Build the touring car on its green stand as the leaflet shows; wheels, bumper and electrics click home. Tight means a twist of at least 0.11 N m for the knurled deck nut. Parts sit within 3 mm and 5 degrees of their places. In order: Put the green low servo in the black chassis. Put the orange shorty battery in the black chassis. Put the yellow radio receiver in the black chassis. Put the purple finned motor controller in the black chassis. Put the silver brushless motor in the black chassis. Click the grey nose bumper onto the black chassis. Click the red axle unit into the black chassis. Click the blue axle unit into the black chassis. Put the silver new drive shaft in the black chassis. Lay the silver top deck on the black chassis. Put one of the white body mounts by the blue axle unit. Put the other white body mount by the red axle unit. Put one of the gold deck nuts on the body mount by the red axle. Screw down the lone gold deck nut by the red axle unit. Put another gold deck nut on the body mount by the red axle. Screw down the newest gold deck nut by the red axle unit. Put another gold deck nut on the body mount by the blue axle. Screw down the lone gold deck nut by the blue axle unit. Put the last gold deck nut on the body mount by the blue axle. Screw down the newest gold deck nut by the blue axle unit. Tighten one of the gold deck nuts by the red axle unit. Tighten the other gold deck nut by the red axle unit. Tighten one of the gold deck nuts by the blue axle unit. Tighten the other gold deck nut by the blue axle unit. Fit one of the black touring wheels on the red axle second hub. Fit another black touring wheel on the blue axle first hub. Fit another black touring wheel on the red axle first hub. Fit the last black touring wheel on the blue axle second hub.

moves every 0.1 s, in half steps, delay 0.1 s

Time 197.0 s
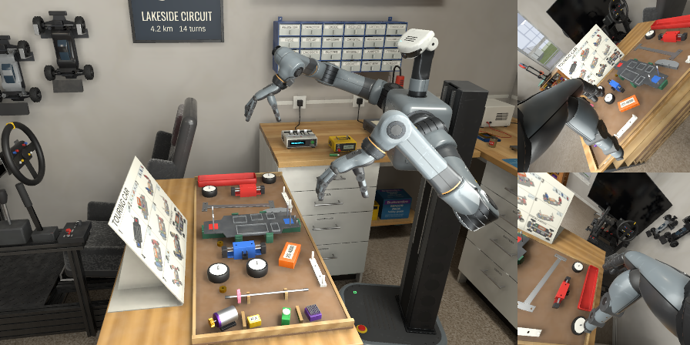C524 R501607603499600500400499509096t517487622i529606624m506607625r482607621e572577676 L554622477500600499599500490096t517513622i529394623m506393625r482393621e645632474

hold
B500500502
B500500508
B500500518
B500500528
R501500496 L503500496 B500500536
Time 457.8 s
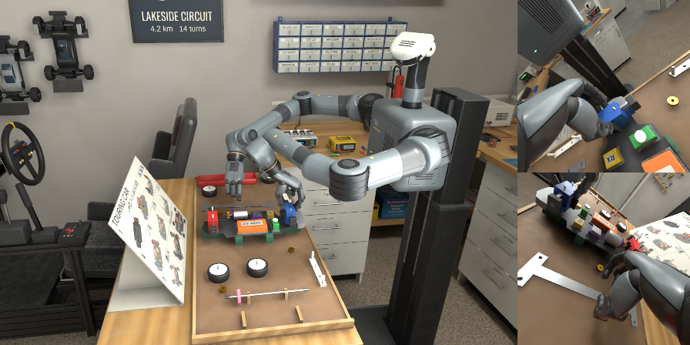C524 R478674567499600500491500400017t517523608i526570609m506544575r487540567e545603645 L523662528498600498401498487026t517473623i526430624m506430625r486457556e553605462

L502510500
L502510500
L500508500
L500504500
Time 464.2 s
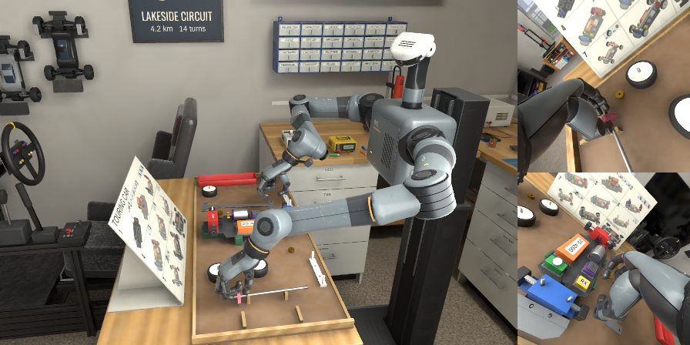C524 R511659543499600499401499485017t517523608i526570609m506544575r487540567e541605639 L485676441511599500598489515022t517472623i525434625m506434624r487460567e589597429

Lm500504500
Lt500496500i500505500m500504500
Lt500496500i500505500m500504500
Lt500496500i500505500m500504500
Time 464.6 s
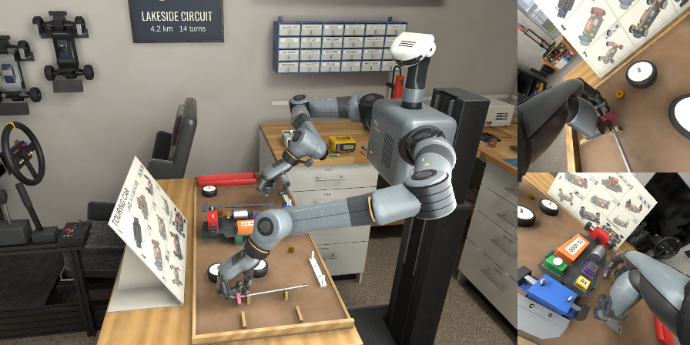C524 R511659542499600499401499485017t517523608i526570609m506544575r487540567e541605639 L485676441511599500598489515014t517469623i525439625m506438624r487460567e589597429

Lt500496500i500505500m500505500
Lt500496500i500501500m500505500
Lt500496500i500499500m500505500
Lt500499499i500503499m500501499
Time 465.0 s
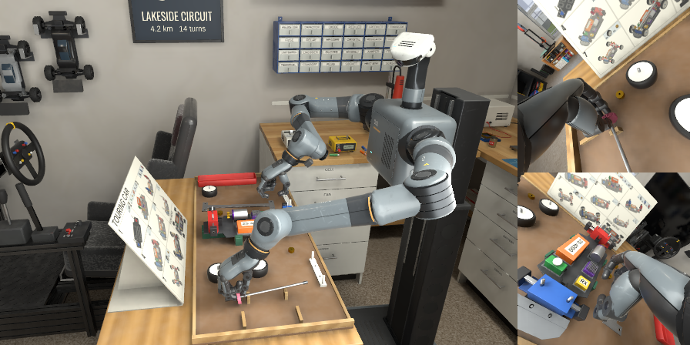C524 R511659542499600499401499485017t517523608i526570609m506544575r487540567e541605639 L485676441511599500598489515006t517465624i524442625m506443625r487460567e589597429

Lt500495498i499506498m500502498r500500498
Lt501490496i499509497m500504497r500500497
Lt501489497
Lt501489497i500506498r500500497
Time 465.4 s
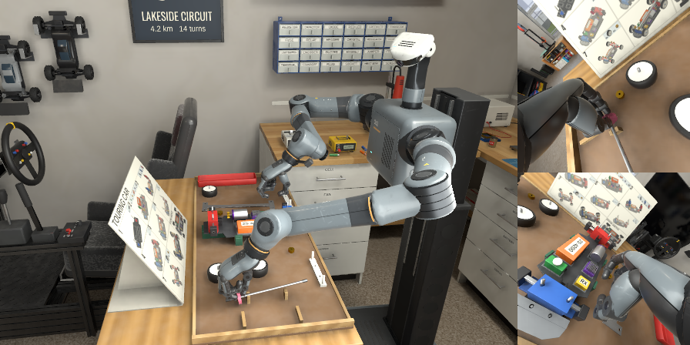C524 R511659542499600499401499485017t517523608i526570609m506544575r487540567e541605639 L485676441511599500598489515004t517465623i524444624m506444624r487460566e589597429

Lr500500497
Lr500500497
Lr500500497
L500498500
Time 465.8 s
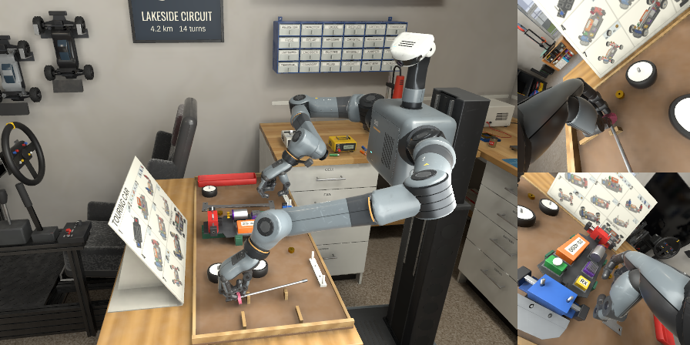C524 R511659542499600499401499485017t517523608i526570609m506544575r487540567e541605639 L485676441511599500598489515003t517464623i524444625m506444624r487460562e589597429

L500486500r500500497
L500472502
L498462520
L496460542500500502500r500499498
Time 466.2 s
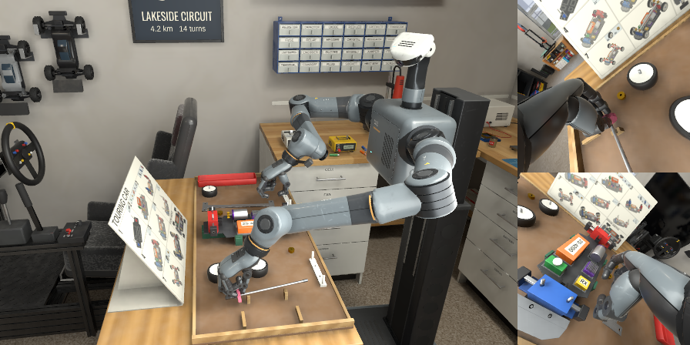C524 R511659542499600499401499485017t517523608i526570609m506544575r487540567e541605639 L485673441511599500598489515004t517464623i524444625m506444624r487460559e590596429

L490462567
L487468587500502502500e478494510
L486472599499502504500r500498499e473494513
L486474601
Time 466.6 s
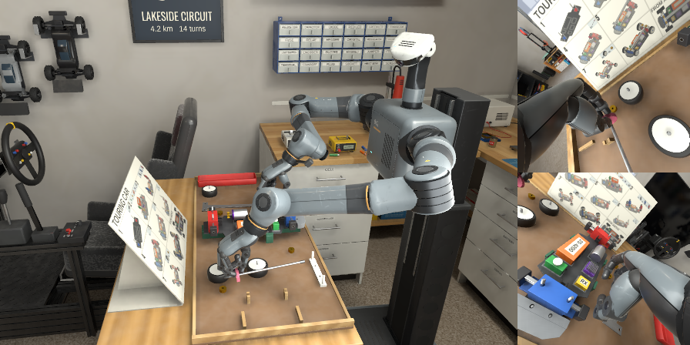C524 R511659542499600499401499484017t517523608i526570609m506544575r487540567e541605639 L483665454509600500599491514004t517464623i524444625m506444624r487459557e587595430

L485478603499502504500
L485478603
L486482601499502504500
L486482601499502504500
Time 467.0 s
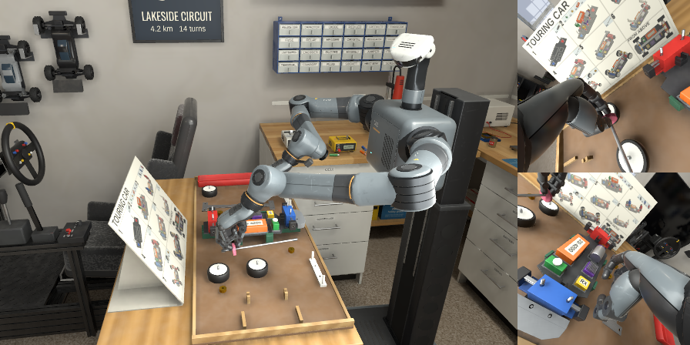C524 R511659542499600499401499485017t517523608i526570609m506544575r487540567e541606639 L480661476506600499599494513004t517464623i524444625m506444624r486457556e579596434

L485484603499502504500
L485486603501502504500e449506541
L485488603501502504500e446502546
L488490602499502504500
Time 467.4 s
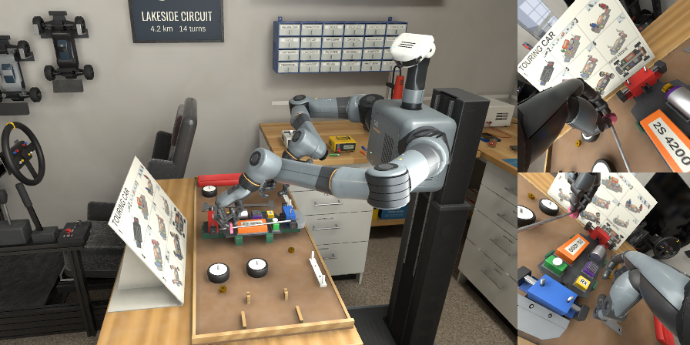C524 R511659542499600499401499485017t517523608i526570609m506544575r487540567e541605639 L476657498503600499599497512004t517464623i524444625m506444624r486457556e569598442

L488496598499502504500
L487500585499502504500
L492510558
L496514530500500502500
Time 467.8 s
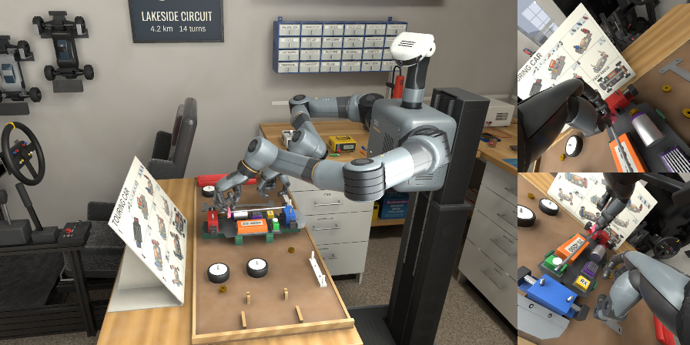C524 R511659543499600499401499485017t517523608i526570609m506544575r487540567e541605639 L473656518500600498599500511004t517464623i524444625m506444624r486457556e559600453

L498512510
hold
hold
hold
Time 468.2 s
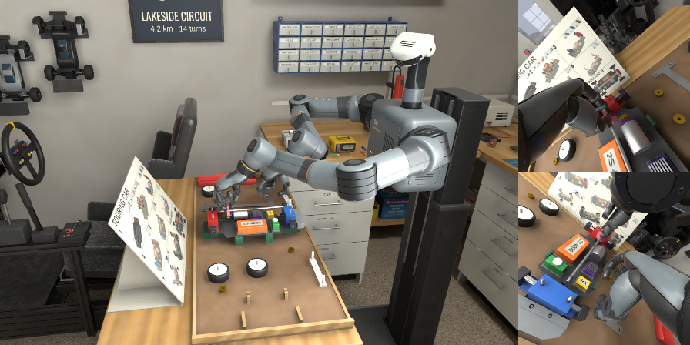C524 R511659542499600499401499484017t517523608i526570609m506544575r487540567e541605639 L473658522499600498599501511004t517464623i524444625m506444624r486457556e557602456

hold
L502506498502500502500
L503512496503502505500
L503512496501502506500
L502506498
